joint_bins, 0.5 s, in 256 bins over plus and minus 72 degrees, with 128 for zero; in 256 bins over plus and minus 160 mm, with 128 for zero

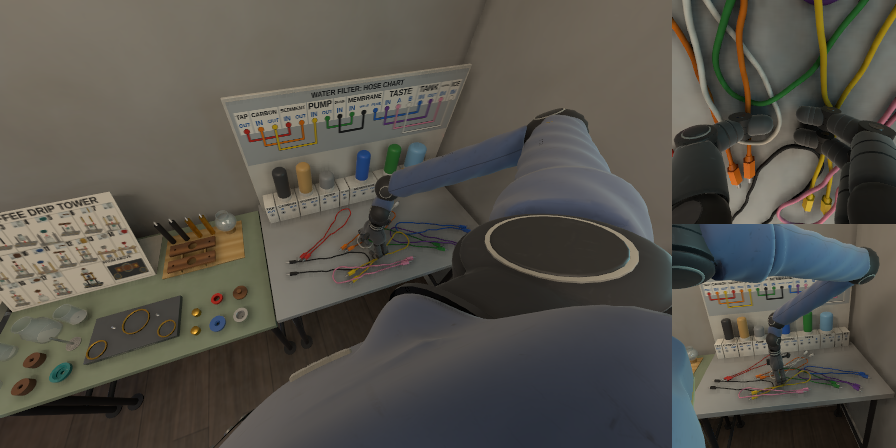R joints 61 73 -102 113 -52 -24 -58, 497 -498 3, 5 0 -100, -100 0 -5, 25, tips 0 -24 159, 15 23 160, -15 23 160. Torso joints 876. Base. Head -34 52. Camera 116 -52 905, 51 -35 -79, -57 -82 0

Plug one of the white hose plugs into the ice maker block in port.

128 128 128 129 127 128 128 44 128 127 128 128 128 128 128 128 128 128 128 128 128 128 128
